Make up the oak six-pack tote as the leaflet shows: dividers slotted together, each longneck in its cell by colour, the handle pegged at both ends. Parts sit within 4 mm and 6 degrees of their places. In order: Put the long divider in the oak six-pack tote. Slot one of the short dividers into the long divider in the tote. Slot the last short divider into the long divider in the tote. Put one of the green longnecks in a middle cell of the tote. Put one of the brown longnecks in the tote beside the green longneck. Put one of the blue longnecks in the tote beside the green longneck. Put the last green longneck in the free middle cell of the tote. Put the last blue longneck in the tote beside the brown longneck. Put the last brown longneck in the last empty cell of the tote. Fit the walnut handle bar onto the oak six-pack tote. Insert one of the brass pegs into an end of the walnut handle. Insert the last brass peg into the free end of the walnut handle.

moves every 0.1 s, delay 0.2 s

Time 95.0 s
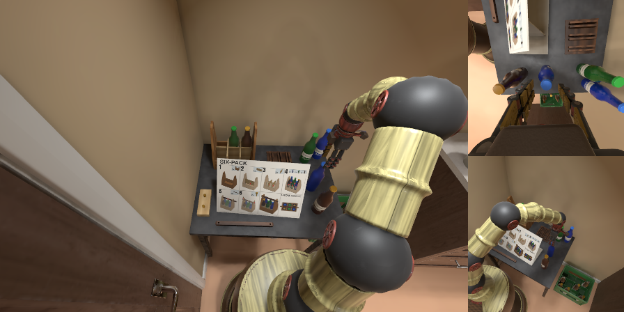C552 R608682387500600500503500600056e572550310

R501510500499500501500
R501515500
R500514500500501500479
R499512498
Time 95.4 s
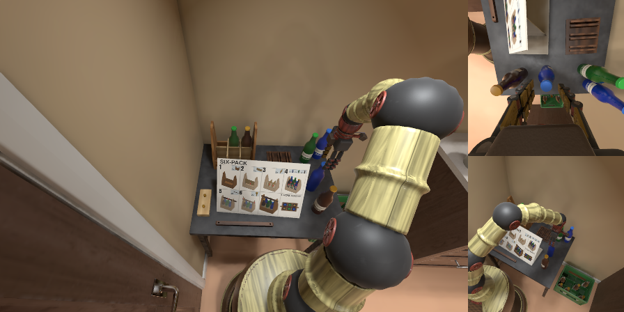C552 R609685387499600499503501600056e573551312

R499508498
R499503499
R499500499
hold
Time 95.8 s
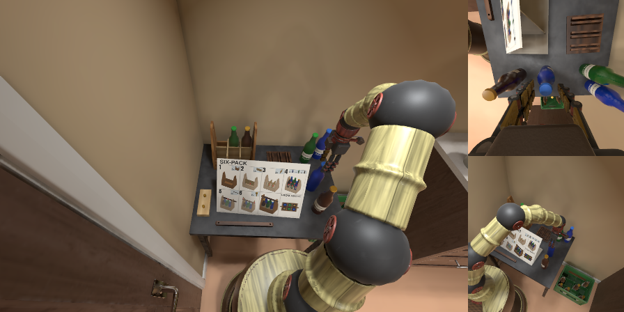C552 R609691387499600499504501600051e574554314

R499498498500500500460
hold
hold
hold
